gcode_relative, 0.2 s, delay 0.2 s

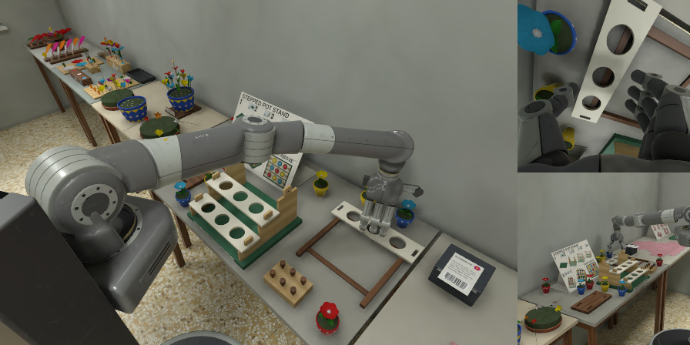R 565 -526 84, 0 0 -100, -99 16 0, 88, tips 0 -57 176, 30 55 178, 0 54 178, -30 54 178. Base. Camera -200 -419 856, 72 28 -63, 31 -95 -6

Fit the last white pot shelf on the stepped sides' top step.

G91 G1 X-0.1 Y-0.1 Z-0.8 A0.2 B-0.1 C-6.3 S88.8
